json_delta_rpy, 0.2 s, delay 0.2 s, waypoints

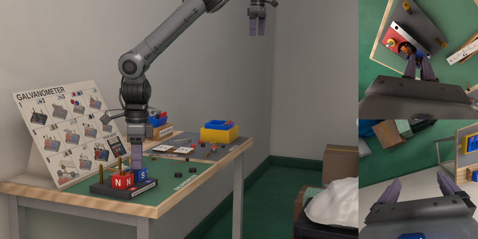R 392 -525 427, 0 0 -100, 0 100 0, 94. L 311 577 70, 0 0 -100, 52 -85 0, 18. Base. Camera -483 1720 452, 49 -85 -18, -87 -50 1

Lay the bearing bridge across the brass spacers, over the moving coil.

{"right": {"position": {"x": 0.4, "y": 0.4, "z": -0.1}}, "left": {"position": {"x": 0.0, "y": 0.0, "z": 10.0}, "rotation": {"roll": 0.1, "pitch": 0.0, "yaw": 0.3}, "grip": 0.23}, "base": {"forward": -0.1, "left": 0.3, "turn_left": 0.0}}
